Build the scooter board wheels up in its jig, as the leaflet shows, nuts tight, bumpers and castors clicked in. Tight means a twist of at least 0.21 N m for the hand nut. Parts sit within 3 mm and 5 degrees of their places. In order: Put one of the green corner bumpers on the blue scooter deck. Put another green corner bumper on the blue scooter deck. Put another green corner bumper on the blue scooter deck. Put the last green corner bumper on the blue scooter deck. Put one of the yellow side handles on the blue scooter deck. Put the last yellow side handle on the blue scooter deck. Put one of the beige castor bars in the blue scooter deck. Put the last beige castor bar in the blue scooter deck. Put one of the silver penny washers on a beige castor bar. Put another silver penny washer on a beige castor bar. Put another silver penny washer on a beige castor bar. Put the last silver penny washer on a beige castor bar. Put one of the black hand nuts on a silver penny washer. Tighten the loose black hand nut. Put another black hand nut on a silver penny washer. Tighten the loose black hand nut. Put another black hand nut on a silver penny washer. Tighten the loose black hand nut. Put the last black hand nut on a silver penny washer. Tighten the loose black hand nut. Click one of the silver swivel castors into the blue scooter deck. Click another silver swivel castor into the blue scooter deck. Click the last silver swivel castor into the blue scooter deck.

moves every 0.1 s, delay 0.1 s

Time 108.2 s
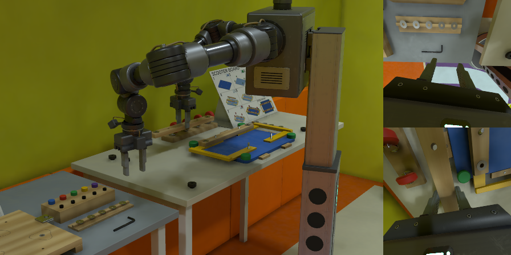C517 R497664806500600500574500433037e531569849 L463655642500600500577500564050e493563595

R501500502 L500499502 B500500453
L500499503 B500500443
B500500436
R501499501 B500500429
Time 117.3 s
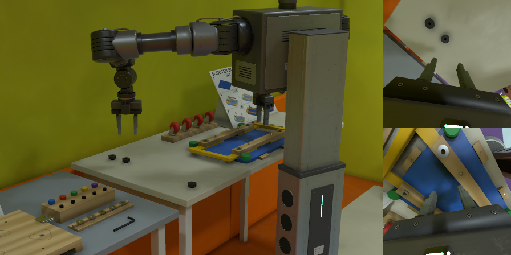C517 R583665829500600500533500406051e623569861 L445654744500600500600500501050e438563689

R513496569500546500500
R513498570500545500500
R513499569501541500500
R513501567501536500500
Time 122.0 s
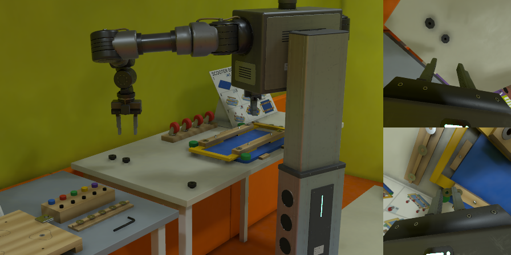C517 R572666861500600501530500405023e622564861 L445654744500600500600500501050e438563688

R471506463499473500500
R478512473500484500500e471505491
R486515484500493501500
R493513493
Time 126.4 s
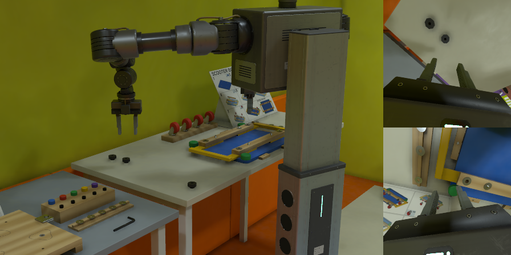C517 R575665877500600500467500406044e627567862 L445654744500600500600500501050e438562689

R522508542500526499500
R515513529501514499500
R508515517501505500500
R503513506
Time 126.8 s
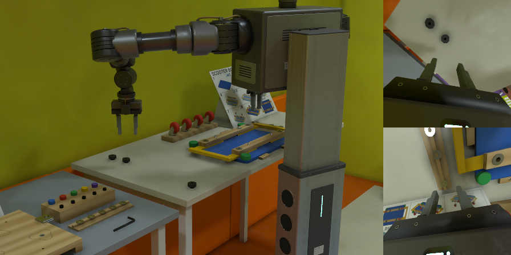C517 R582668892500600500439500421044e626571861 L445654744500600500600500501050e438562689

R501508502
hold
R501502500
hold
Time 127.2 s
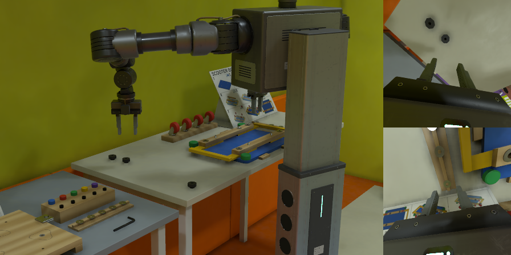C517 R583671893500600500439500421044e626572861 L445654744500600500600500501050e438562689

hold
hold
R500511500
R500523500
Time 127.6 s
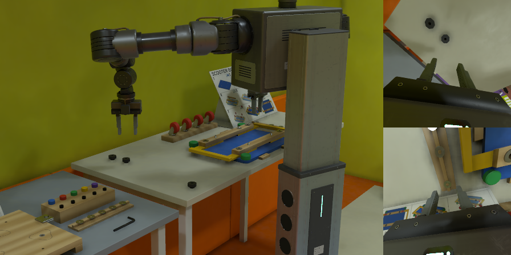C517 R583672893500600500439500421044e625573860 L445654744500600500600500501050e438562689

R500529499
R499525500
R500518501
R500511500
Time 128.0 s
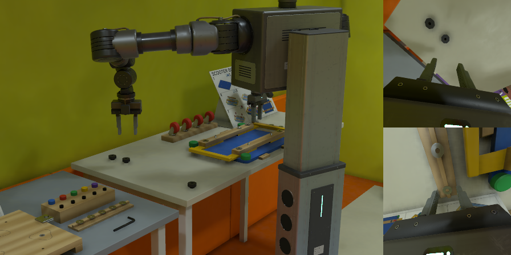C517 R583682893500600500439500421044e621580858 L445654744500600500600500501050e438562689

hold
hold
hold
R500500500500500500472
hold
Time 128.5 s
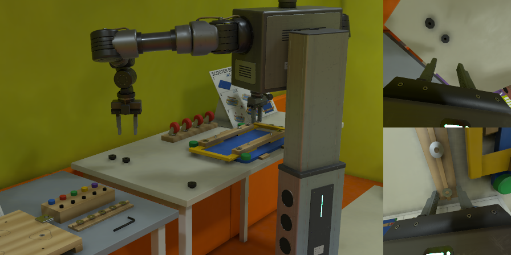C517 R583684893500600500439500421044e621581858 L445654744500600500600500501050e438562689

hold
hold
hold
hold
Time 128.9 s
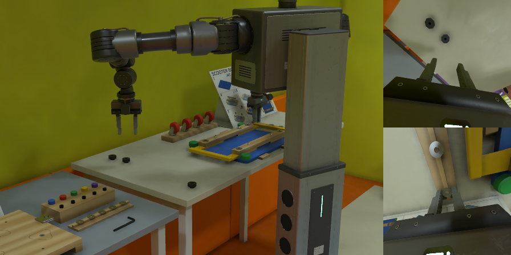C517 R583684893500600500439500421023e621581858 L445654744500600500600500501050e438562689

R500495500
R500486500500499500492
R497476494500496500500
R490469483500491500500
R481468469500485500500
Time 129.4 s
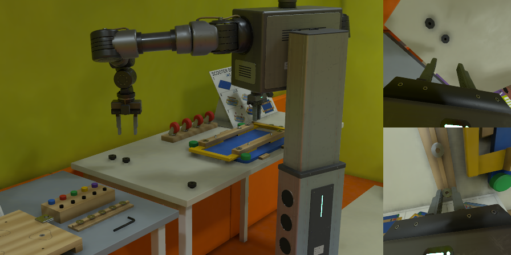C517 R582679892500600500441500419023e623577859 L445654744500600500600500501050e438562689

R473473457500479500500
R467481447499474500500e489482501
R464487443499471499500
R464491443499469499500
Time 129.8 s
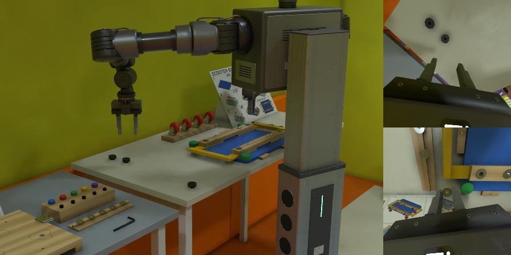C517 R571668874500600500469500405023e621568861 L445654744500600500600500501050e438563688

R464493442500467500500
R465495443499467500500
R465497442499467500500
R464498442499468500500
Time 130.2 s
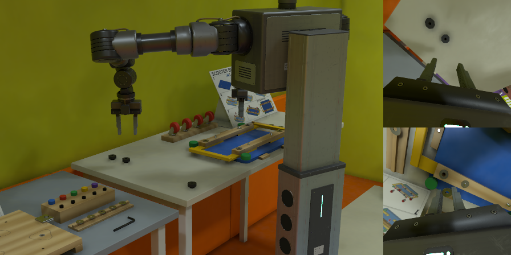C517 R559665853500600500508500400023e612566858 L445654744500600500600500501050e438563688

R463500441500470500500
R464501443500474500500
R466503444500478500500
R470506451500484500500
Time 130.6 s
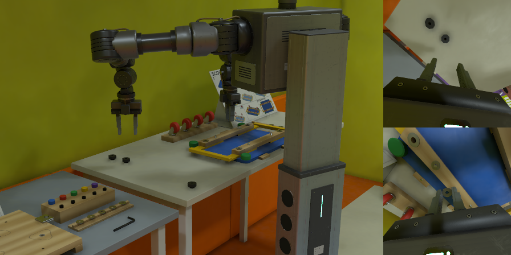C517 R543665827500600500550500414023e590566847 L445654744500600500600500501050e438563689

R474509459500490501500
R481512470
R488514481
R494513490
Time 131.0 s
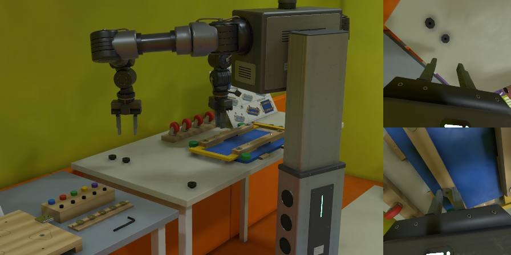C517 R534669812500600500561500421023e580571838 L445654744500600500600500501050e438563689

R498509496
hold
R500501500
hold
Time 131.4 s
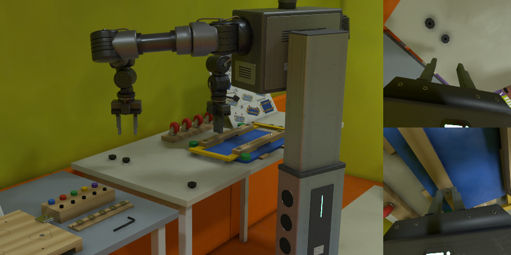C517 R533672810500600500561500420023e579573837 L445654744500600500600500501050e438563689

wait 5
R500500500
R498501498
R497502496
R496503495
